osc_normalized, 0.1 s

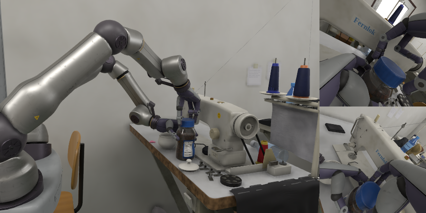R 622 106 150, 0 -1 -100, 84 54 -1, 72, tips 17 7 137, 27 96 138, 6 96 138, -11 31 88. L 622 106 81, 17 -92 -34, -98 -18 1, 70, tips 17 -9 137, 27 -96 138, 6 -95 138, -16 -93 134. Camera 183 -905 394, 30 94 -17, 95 -30 2

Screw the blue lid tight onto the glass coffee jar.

[0.000, 0.000, 0.000, 0.000, 0.000, 0.000, -0.23, 0.000, 0.011, 0.000, 0.001, -0.012, 0.000, 0.000, -0.013, 0.000, 0.000, 0.000, 0.000, 0.000, 0.000, 0.000, 0.000, 0.000, 0.000, -0.04, 0.000, 0.000, 0.000, 0.000, 0.000, 0.000, 0.000, 0.000, 0.000, 0.000, 0.000, 0.000]
